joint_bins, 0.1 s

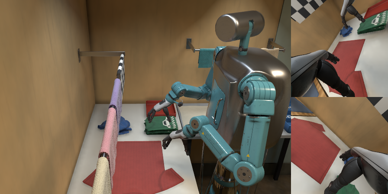R joints 2 26 -25 128 3 -84 35, 378 -192 169, -1 0 -100, 100 0 -1, 96, tips 15 -12 123, 21 106 124, 4 106 125. L joints 6 28 -44 133 8 -79 25, 310 82 170, 0 0 -100, -86 50 0, 96, tips 15 12 123, 21 -106 124, 4 -106 125. Torso joints 434. Base. Camera 478 1131 986, -1 -89 -45, -100 1 0

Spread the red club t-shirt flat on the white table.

127 127 129 129 127 128 127 255 128 128 128 128 128 128 128 128 128 127 127 129 129 127 128 127 255 128 128 128 128 128 128 128 128 128 121 128 128 128
